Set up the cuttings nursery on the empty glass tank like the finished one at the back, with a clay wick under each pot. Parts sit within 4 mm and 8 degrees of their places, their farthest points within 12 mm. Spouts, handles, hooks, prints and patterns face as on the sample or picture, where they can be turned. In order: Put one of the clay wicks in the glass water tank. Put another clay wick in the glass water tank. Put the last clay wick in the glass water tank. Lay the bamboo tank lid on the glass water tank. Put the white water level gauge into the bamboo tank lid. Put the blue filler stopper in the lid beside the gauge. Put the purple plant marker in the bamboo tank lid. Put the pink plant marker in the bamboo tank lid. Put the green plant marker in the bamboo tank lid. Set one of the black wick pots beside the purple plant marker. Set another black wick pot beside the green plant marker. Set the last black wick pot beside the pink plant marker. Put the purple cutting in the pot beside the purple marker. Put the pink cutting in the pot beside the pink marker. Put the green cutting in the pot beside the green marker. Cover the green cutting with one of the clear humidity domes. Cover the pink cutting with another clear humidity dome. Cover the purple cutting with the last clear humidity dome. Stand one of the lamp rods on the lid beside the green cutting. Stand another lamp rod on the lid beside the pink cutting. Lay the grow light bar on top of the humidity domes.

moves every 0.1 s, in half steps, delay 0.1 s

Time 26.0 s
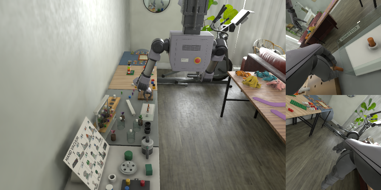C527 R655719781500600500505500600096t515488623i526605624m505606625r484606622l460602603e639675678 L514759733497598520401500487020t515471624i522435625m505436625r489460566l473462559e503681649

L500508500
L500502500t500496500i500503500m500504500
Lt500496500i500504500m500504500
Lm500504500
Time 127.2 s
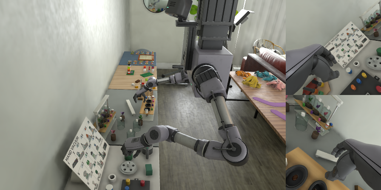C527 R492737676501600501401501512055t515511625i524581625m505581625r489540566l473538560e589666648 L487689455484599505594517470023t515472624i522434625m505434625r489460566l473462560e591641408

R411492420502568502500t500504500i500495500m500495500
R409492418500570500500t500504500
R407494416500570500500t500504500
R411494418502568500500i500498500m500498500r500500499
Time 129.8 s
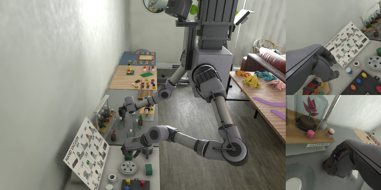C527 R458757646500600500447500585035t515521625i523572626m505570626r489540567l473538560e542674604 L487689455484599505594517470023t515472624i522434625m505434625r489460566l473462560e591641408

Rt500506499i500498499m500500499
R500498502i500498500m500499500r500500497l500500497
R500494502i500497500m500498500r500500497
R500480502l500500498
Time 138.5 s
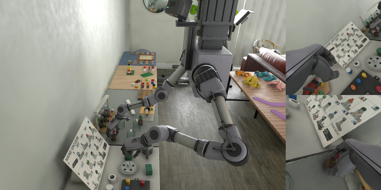C527 R446757580500600500419500442035t515521625i523571625m505571626r489540566l473537559e534670587 L487689455484599505594517470023t515472624i522434625m505434625r489460566l473462560e591641408

Ri500498500
Rt501507499m500497500
Rt501508499m500496500r500500497l500500498
R500498500t501506499m500497500
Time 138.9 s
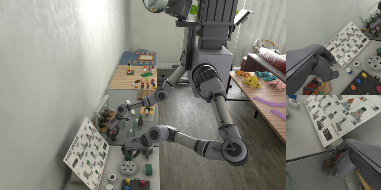C527 R446757580500600500419500442034t515521624i522569625m505571625r489540566l473537559e534670587 L487689455484599505594517470023t515472624i522434625m505434625r489460566l473462560e591641408

R500494500m500497499r500500497l500500497
R500478500r500501497
R500456500t500505499i500498499l500501498
R500424500m500497499r500501498
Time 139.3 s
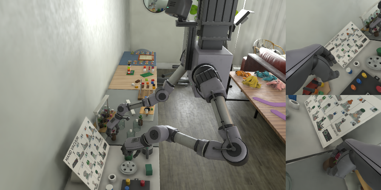C527 R446752580500600500419500442033t515522624i522570625m505570625r489541561l473538556e538672586 L487689455484599505594517470023t515472624i522434625m505434625r489460566l473462560e591641408

R500394500m500496499l500501499
R500382502t500506499i500498500r500500499l500501498
R499376506i500497500m500496499r500500498
R500384526498500502500t500506499l500501498
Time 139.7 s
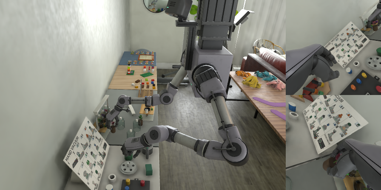C527 R446728580500600500419500442032t515523624i522569625m505569625r488541560l473539554e544675584 L487689455484599505594517470023t515472624i522434625m505434625r489460566l473462560e591641408

R502398555495502505500m500496499r500501498
R505432590493504509500t500507499
R507468614490506513500
R510492627490506515500
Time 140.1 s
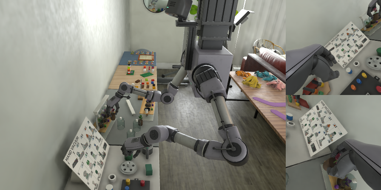C527 R447712598492600496417491445031t515523624i522568625m505569625r488542558l472540553e547677599 L487689454484599505594517470023t515472624i522434625m505434625r489460566l473462560e591641408

R510502625490506515500
R514506625490506513500
R524508627492506511500
R535506622495506509500i500497499m500495498l500500499
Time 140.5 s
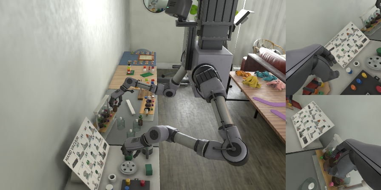C527 R450713621484598490416481449030t515524624i522568625m505569625r488542558l472540553e556675625 L487689455484599505594517470023t515472624i522434625m505434625r489460566l473462560e591641408

R546506616495506505500
R554506611498506502500
R565506607500506500500
R574506600501506496500
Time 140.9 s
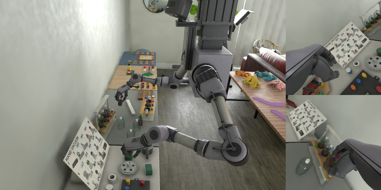C527 R462714649480597489415477453029t515524624i522568625m505568624r488542558l472540552e569666646 L487689455484599505594517470023t515472624i522434625m505434625r489460566l473462560e591641408

R581504595503506494500
R582502587505504493500
R587504584506504489500
R589504582504504488500
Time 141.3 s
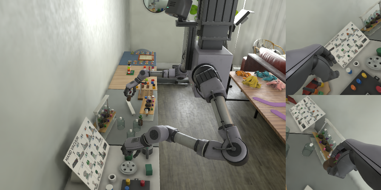C527 R478715666484598492412482456029t515524624i522567625m505568624r488542558l472540552e583652662 L487689455484599505594517470023t515472624i522434625m505434625r489460566l473462560e591641408

R593504582504504488500
R593504580506504489500
R591506580506504489500
R591514580506504489500
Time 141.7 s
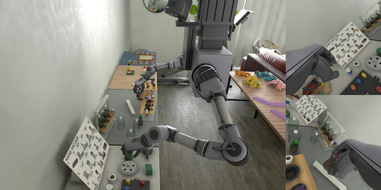C527 R499716684492600496410491458029t515524624i522567625m505568624r488542558l472540552e591630674 L487689455484599505594517470023t515472624i522434625m505434625r489460566l473462560e591641408

R582526573504504488500
R565550556503504490500
R547568539503504492500
R524568518
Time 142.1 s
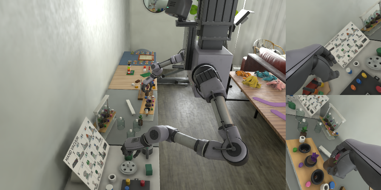C527 R515724699499600500408499461029t515524624i522567625m505568624r488542558l472540552e592632673 L487689455484599505594517470023t515472624i522434625m505434625r489460566l473462560e591641408

R507556505
R500534500
hold
R500502500
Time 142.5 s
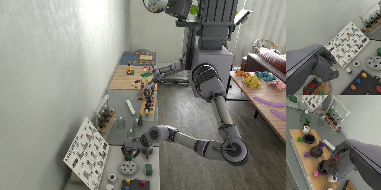C527 R517734700500600500408500461029t515524624i522567625m505568624r488542558l472540552e590642669 L487689454484599505594517470023t515472624i522434625m505434625r489460566l473462560e591641408

hold
hold
hold
R500504498
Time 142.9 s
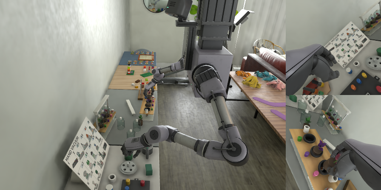C527 R517734700500600500408500461029t515524624i522567625m505568624r488542558l472540552e590642668 L487689455484599505594517470023t515472624i522434625m505434625r489460566l473462560e591641408

R501512496
R501518496t499505499i500499500m500497499l500500501
R500520498
R498526500
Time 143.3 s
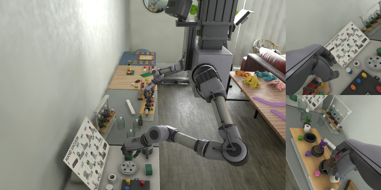C527 R518737700500600500408500461029t514524624i522568625m505568624r488542558l472540552e589645667 L487689455484599505594517470023t515472624i522434625m505434625r489460566l473462560e591641408

R500530502
R500530500r500500501
R500524500
R498512500
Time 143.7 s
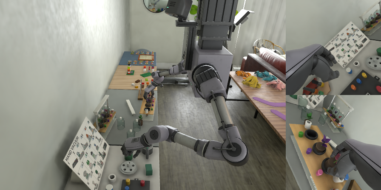C527 R518743700500600500408500461029t514524624i522568625m505568624r488542558l472540553e585650663 L487689455484599505594517470023t515472624i522434625m505434625r489460566l473462560e591641408

R500504500
hold
hold
R500500500t501503500m500497500
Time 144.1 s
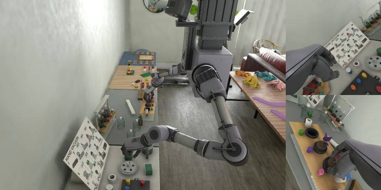C527 R518744700500600500408500461029t514524624i522568625m505568624r488542559l472540553e584651663 L487689455484599505594517470023t515472624i522434625m505434625r489460566l473462560e591641408

Rt500501500i500499500m500499500
Rt500499500i500501500m500501500
hold
Ri500502500
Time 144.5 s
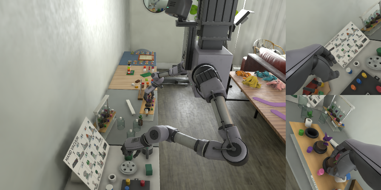C527 R518744700500600500408500461032t514522624i522568625m505570625r488542559l472540553e584651663 L487689455484599505594517470023t515472624i522434625m505434625r489460566l473462560e591641408

Rt500499500m500501500
Rt500498500i500503500m500503500
Rt500497500
Rt500498500
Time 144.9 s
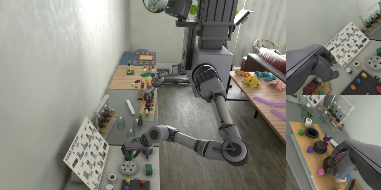C527 R517744700500600500408500461035t514521624i523571625m505572625r488542559l472540553e584651663 L487689455484599505594517470023t515472624i522434625m505434625r489460566l473462560e591641408

Rt500499500i500502500m500501500r500499503l500499503
R500496500t501499500i500503500m500502500r500499505l500499504
R500480500t501497500i500505500m500504500r500499505l500498505
R500458502r500499504l500499504
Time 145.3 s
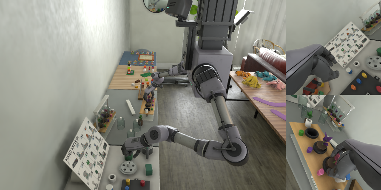C527 R517742700500600500408500461041t514519624i523574625m505575625r489541563l473538557e586649664 L487689454484599505594517470023t515472624i522434625m505434625r489460566l473462560e591641408

R499430504
R500408502r500499502
R500414498
R501440496
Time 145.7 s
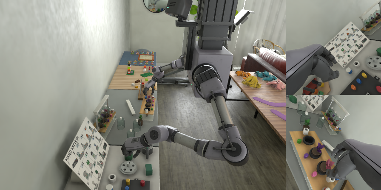C527 R517724700500600501408501461045t515517624i523577625m505577625r489540566l473538559e593630674 L487689455484599505594517470023t515472624i522434625m505434625r489460566l473462560e591641408

R499472496
hold
R500500500
hold
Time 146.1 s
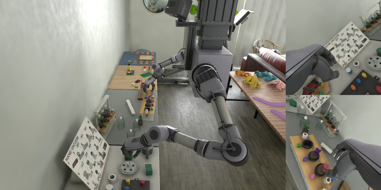C527 R517722700500600500408500461045t515517624i523577625m505577625r489540566l473538559e592624676 L487689455484599505594517470023t515472624i522434625m505434625r489460566l473462560e591641408

B499500500
B490500500
B475500500
B461499500
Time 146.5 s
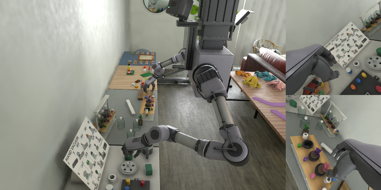C527 R521721700500600500408500461045t515517624i523577625m505577625r489540566l473538559e596624676 L491688454484599505594517470023t515472624i522434625m505434625r489460566l473462560e595641407

B455499500
B458499499
B470499499
B486500500
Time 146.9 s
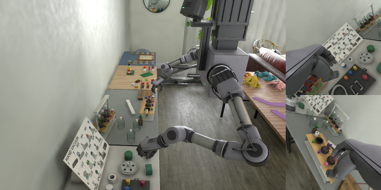C527 R541722699500600500408500461045t515517624i523577625m505577625r489540566l473538559e614624675 L510689454484599505594517470023t515472624i522434625m505434625r489460566l473462560e613641407

hold
hold
hold
hold
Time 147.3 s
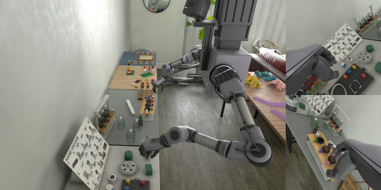C527 R540722699500600500408500461045t515517624i523577625m505577625r489540566l473538559e614624675 L509689454484599505594517470023t515472624i522434625m505434625r489460566l473462560e613641407

hold
R491486495500504500500t500501500
R480478487500508500500
R455488473500516500500
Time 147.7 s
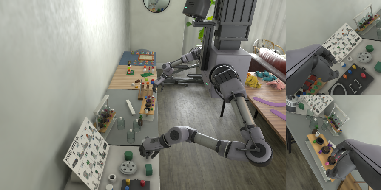C527 R538719698500600500407500464045t515517624i523577625m505577625r489540566l473538559e613621676 L509689454484599505594517470023t515472624i522434625m505434625r489460566l473462560e613641407

R433504458500524500500
R415512445500528500500
R407512444500532502500
R405514444502534502500
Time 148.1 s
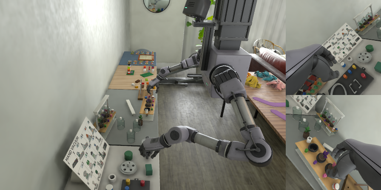C527 R522721688501600499401501483044t515517624i523577625m505577625r489540566l473538559e615640669 L509689454484599505594517470023t515472624i522434625m505434625r489460566l473462560e613641407

R400516439502538502500
R399516431502540502500
R406518422502544500500
R422522414502548500500
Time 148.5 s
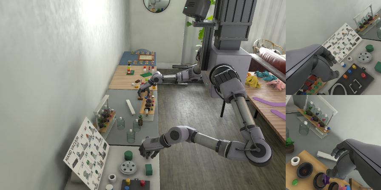C527 R501724674500600500401500512044t515517624i523577625m505577625r489540566l473538559e602666648 L509689454484599505594517470023t515472624i522434625m505434625r489460566l473462560e613641407

R436524400502556500500
R462526389500560500500
R493528382500562500500
R517528383502562500500
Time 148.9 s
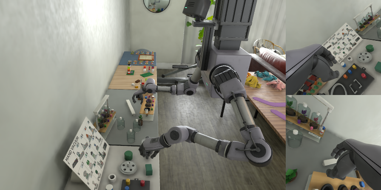C527 R492729651500600499415500553044t515518624i523577625m505577625r489540566l473538559e593681619 L509689454484599505594517470023t515472624i522434625m505434625r489460566l473462560e613641407

R528526391502558500500
R525526413500546500500
R518532444500528498500
R510530475500514498500
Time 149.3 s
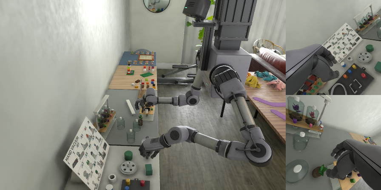C527 R497735632500600500438500578044t515518624i523577625m505577625r489540566l473538559e593685597 L509689454484599505594517470023t515472624i522434625m505434625r489460566l473462560e613641407

R503516492
R500506498
hold
hold
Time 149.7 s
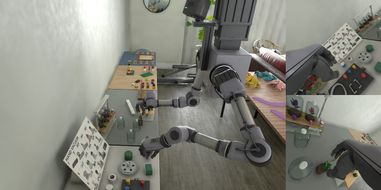C527 R498738631500600500440500580044t515518624i523577625m505577625r489540566l473538559e593685595 L509689454484599505594517470023t515472624i522434625m505434625r489460566l473462560e613641407

hold
R500520500
R498542498
R498560498
R500568500
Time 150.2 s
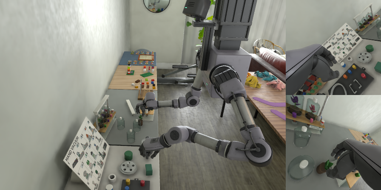C527 R498744631500600500439500580044t515518624i523577625m505577625r489540566l473538559e592684595 L509689454484599505594517470023t515472624i522434625m505434625r489460566l473462560e613641407

R502564500
R500552500t500501500i500499500m500499500
R500532500t500505500i500496500m500496500
R500512500
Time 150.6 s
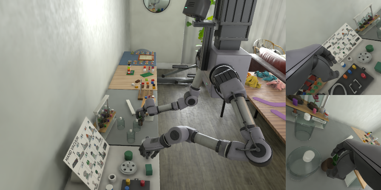C527 R498757631500600500439500580042t515519624i523576625m505575625r489540566l473538559e589684596 L509689454484599505594517470023t515472624i522434625m505434625r489460566l473462560e613641407

Ri500496500m500496500
Rt500503500i500496500m500496500
Rt500499500m500496500
R500500500i500501500m500501500
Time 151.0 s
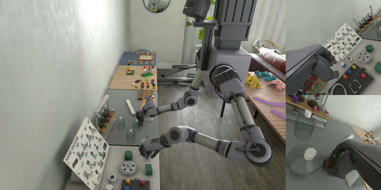C527 R498757631500600500439500580035t515521624i523572625m505572625r489540566l473538559e589684596 L509689454484599505594517470023t515472624i522434625m505434625r489460566l473462560e613641407

Rt501505499i500499500m500499500r500500499
Rt501509499i500498500r500500497l500500497
R500498500m500497499
R500494500i500496499m500496498r500500497
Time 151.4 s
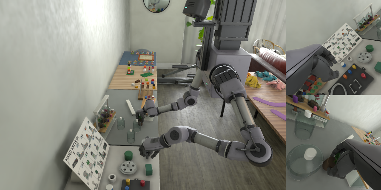C527 R498757631500600500439500580034t515523624i523572625m505572625r489540564l473538557e589684596 L509689454484599505594517470023t515472624i522434625m505434625r489460566l473462560e613641407

R500478500i500495499m500495498r500500497l500500498
R500458500m500495499l500500498
R501426504502496502500t500506499m500496500r500500497l500500498
R507404509503488505500
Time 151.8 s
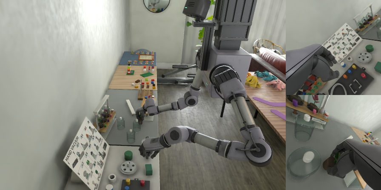C527 R498750631500600500439500579032t515523624i523570625m505570625r489540561l473538555e592684596 L509689454484599505594517470023t515472624i522434625m505434625r489460566l473462560e613641407

R513406522507470509500r500501498l500501498
R519420535510452516500
R526446546513442520500
R525468548513438522500t501507499r500501499l500501499
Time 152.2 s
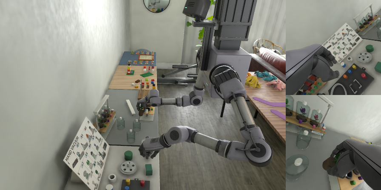C527 R500731637489599505421489560031t515523624i523570625m505569625r488541559l473539553e608684607 L509689454484599505594517470023t515472624i522434625m505434625r489460566l473462560e613641407

R525480548510434516500
R525482552509432509500
R522484556506432501500
R522486554505434491500
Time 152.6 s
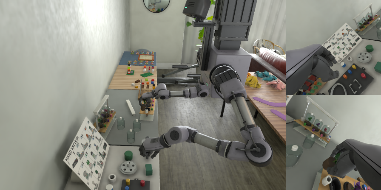C527 R506727647478597504404477514030t515524624i523570625m505569625r488542558l472540552e620674633 L509689454484599506594517470023t515472624i522434625m505434625r489460566l473462560e613641407

R520484554505434482500
R519490551503436476500
R515510551504440474500
R513530546503446476500
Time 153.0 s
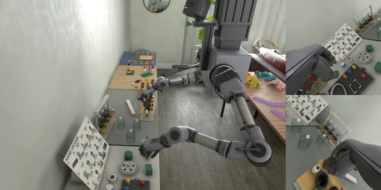C527 R510725658490600501406491466030t515525624i523570625m505569625r488542558l472540552e613659654 L509689454484599505594517470023t515472624i522434625m505434625r489460566l473462560e613641407

R510542528500464484500
R504542511499484492500
R502530502
hold
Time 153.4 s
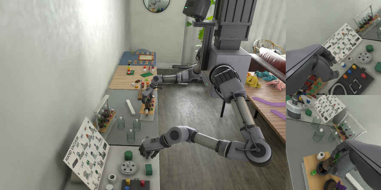C527 R513733663500600500416500446030t515525624i523570625m505569625r488542558l472540552e604662652 L509689454484599505594517470023t515472624i522434625m505434625r489460566l473462560e613641407

R500502502502500500500
hold
hold
hold
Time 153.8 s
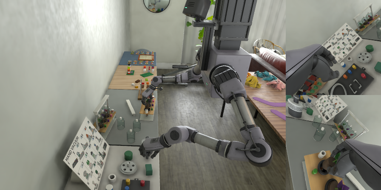C527 R513734663500600500416500446030t515525624i523570625m505569625r488542558l472540552e604662652 L509689454484599505594517470023t515472624i522434625m505434625r489460566l473462560e613641407

R502506502502500500500t499506499i500496500m500496499
R504512503
R502518500502500502500t500505499m500497499
R500520500i500497499l500500501
